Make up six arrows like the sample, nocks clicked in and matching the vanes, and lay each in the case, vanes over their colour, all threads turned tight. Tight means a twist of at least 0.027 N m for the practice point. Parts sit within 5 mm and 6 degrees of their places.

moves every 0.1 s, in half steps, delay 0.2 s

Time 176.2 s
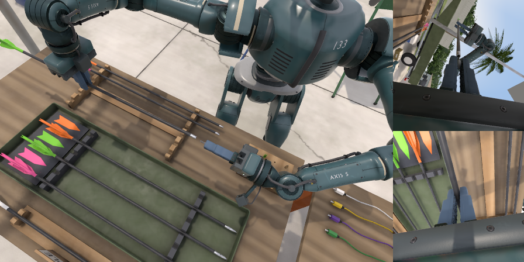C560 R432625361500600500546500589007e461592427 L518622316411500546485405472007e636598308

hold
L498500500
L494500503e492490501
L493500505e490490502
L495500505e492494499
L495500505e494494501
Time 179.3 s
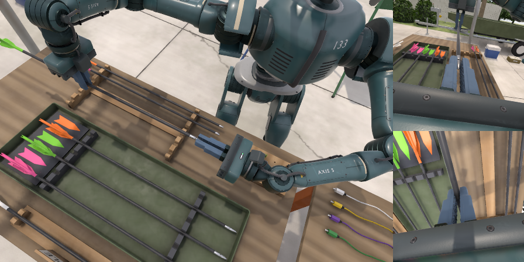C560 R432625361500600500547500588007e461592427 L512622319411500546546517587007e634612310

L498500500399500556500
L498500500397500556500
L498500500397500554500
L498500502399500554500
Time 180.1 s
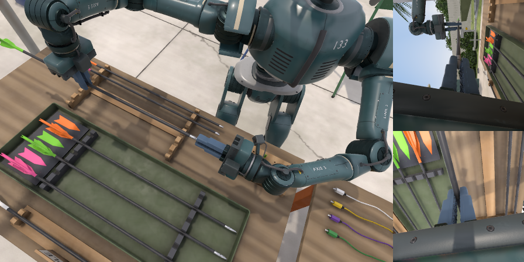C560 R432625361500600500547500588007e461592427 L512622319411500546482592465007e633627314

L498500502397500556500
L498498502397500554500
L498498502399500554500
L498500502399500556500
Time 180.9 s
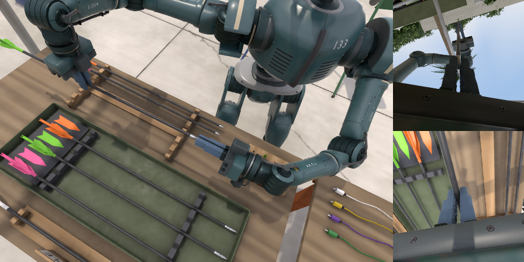C560 R432625361500600500546500589007e461592427 L512622319411500546462442427007e629639322

L498500502397500554500
L498500502405500551510
L498500502442500531508
L500500500479500511500
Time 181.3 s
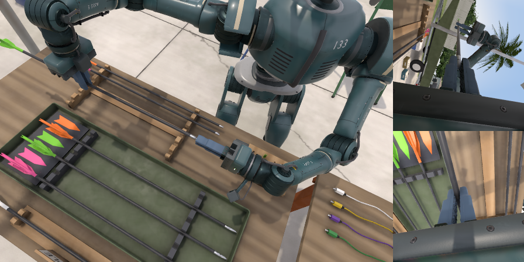C560 R432625361500600500546500589007e461592427 L512622319411500546497400494008e626642326

hold
hold
hold
L500500500545500477500
L500500500588500454500
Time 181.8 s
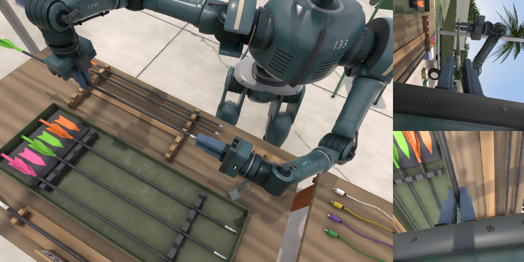C560 R432625361500600500546500589007e461592427 L512622319411500546506401512015e625643327

L500498498603500446500
L500500500603500444500e515480479
L500500500603500444500
L502500500603500446500
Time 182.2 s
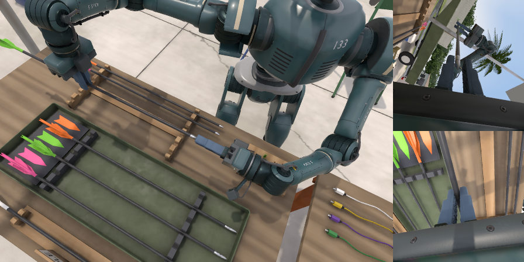C560 R432625361500600500546500589007e461592427 L512622319411500546479411460015e626641325

L502500500603500446500
L500500500605500444500
L500500500605500444500
L500500500603500446500
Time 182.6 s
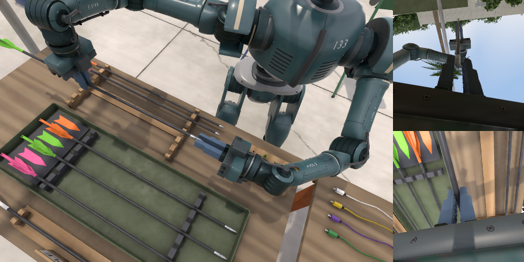C560 R432625361500600500546500589007e461592427 L512622319411500546455479413015e629637321

L500500500601500446500
L500500500603500446500
L500500500603500446500
L500500500603500444500
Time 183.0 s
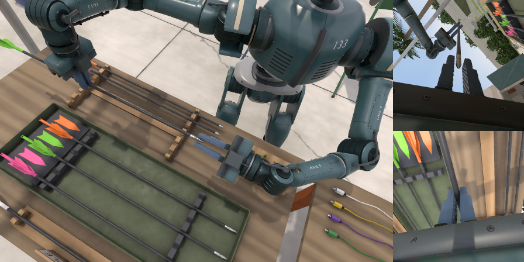C560 R432625361500600500546500589007e461592427 L512622319411500546464564432015e632632317

L502498498603500444500e509460480
L502498500603500446500
L500500500601500446500
L500500500603502444500
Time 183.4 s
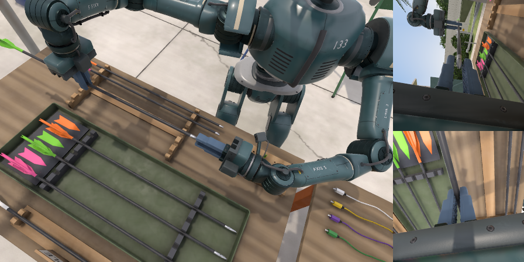C560 R432625361500600500546500589007e461592427 L512622319411500546501600502015e634625314

L500500500603502446500
L500500500603500446500
L500500500601500444500
L500500500601500444500
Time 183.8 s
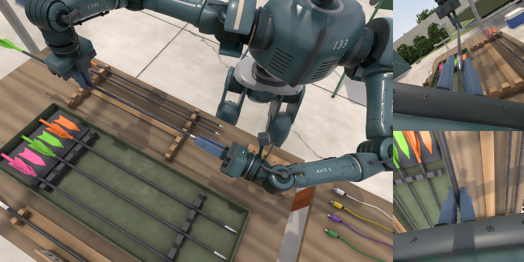C560 R432625361500600500546500589007e461592427 L512622319412500547537560571015e634618311

L500500500603500444500
L500500500601500446500
L500500500603500446500
L500500502603500446500
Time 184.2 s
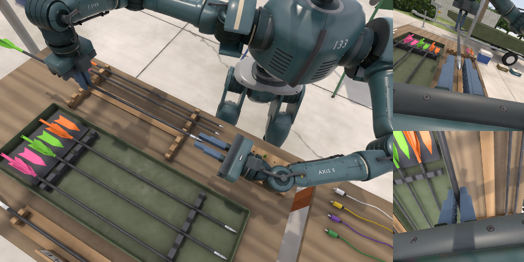C560 R432625361500600500546500589007e461592427 L512622319411500546545476586015e634610309

L500500502601502446500
L500500500601502446500
L500500500603500444500
L500500500597500449485
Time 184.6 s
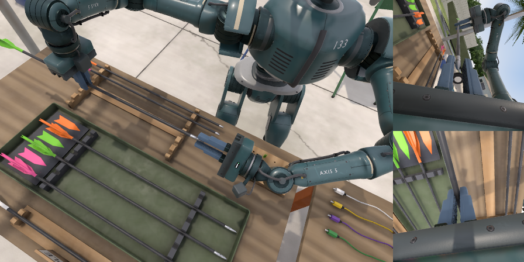C560 R432625361500600500546500589007e461592427 L513622319412500547519409537015e632602308

L500500500560500469500
hold
hold
hold
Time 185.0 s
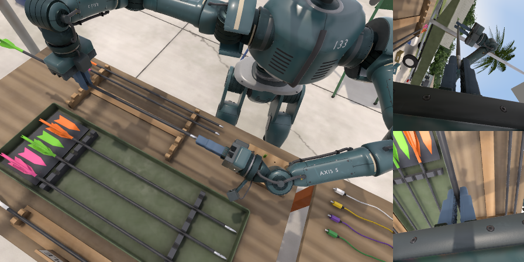C560 R432625361500600500546500589007e461592427 L512622319411500546486405473008e630596309

L500500500500500500500
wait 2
L500500500455500523500
L500500500412500548500
L500500500399500554500
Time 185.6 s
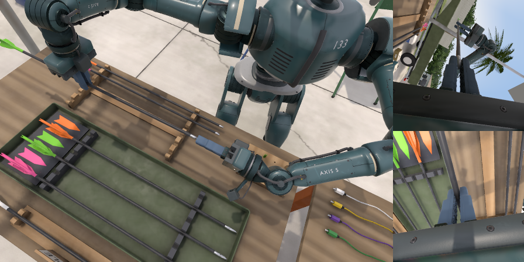C560 R432625361500600500546500589007e461592427 L512622319411500547488403477007e630596309

L500500500397500554500
L500500500397500556500
L500500500397500556500
L500500500397500556500
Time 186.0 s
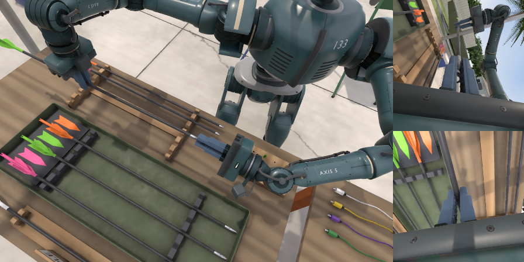C560 R432625361500600500546500589007e461592427 L512622319412500547527418551007e632603308

L500500500397500556500e503528504
L500500500397498556500
L500498500399500554500
L500500500397500556500
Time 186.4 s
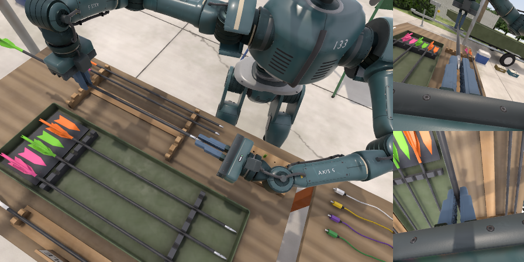C560 R432625361500600500547500588007e461592427 L512622319412500547547495588007e634610309

L500500500397500556500
L500500500397500556500
L500500500397500556500
L500500500399500556500
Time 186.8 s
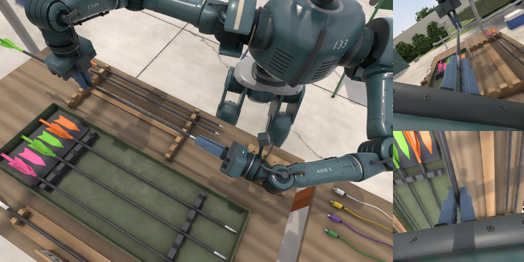C560 R432625361500600500547500588007e461592427 L512622319411501547531575558007e634618311

L500500500399500556500
L500500502399500556500
L500500500397500556500
L500498500399500554500
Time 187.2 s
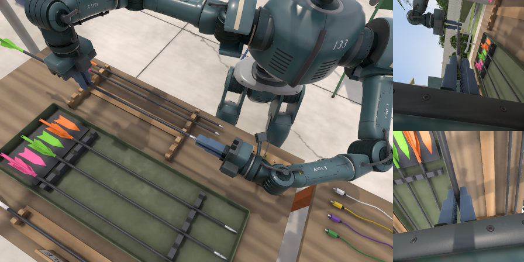C560 R432625361500600500547500588007e461592427 L512622319411500546492599485007e633626314

L500498500397500556500
L500500502397500556500
L498500500397500556500
L498500500399500554500
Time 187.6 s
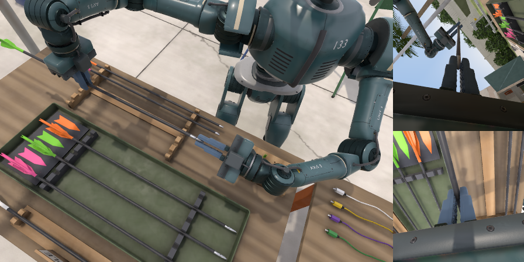C560 R432625361501600500547500588007e461592427 L512622319411500546460548422007e632633318

L500500500397500554500
L500498502395500556500
L500500500395500556500
L498500500397500556500
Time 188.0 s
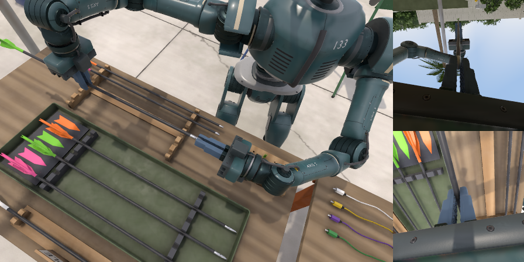C560 R432625361501600500546500589007e461592427 L512622319411500546457462418007e629638322

L498500500397500556500
L500500500397500554500
L500498500405500551510
L500500500442500531508
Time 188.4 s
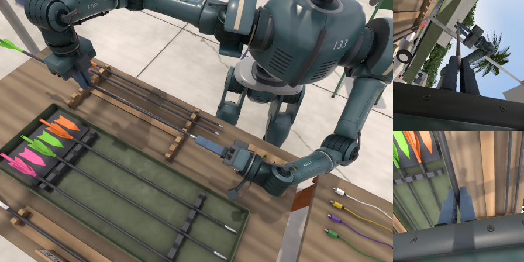C560 R432625361500600500546500589007e461592427 L512622319411500546487404475007e626642325

L500500500481500511500
L500500502
L500500502500500500500
L500500500
